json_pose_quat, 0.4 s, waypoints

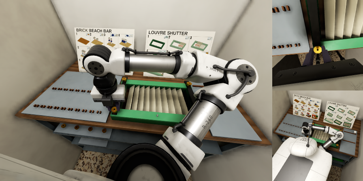R 448 163 896, 1 0 -100, 23 -97 0, 27. Base. Camera 249 18 1240, 68 16 -72, 22 -97 0
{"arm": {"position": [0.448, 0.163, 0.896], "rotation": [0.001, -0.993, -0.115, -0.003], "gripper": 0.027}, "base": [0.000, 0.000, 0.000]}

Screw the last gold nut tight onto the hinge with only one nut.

{"arm": {"position": [0.447, 0.164, 0.895], "rotation": [0.001, -0.937, 0.350, 0.000], "gripper": 0.015}}
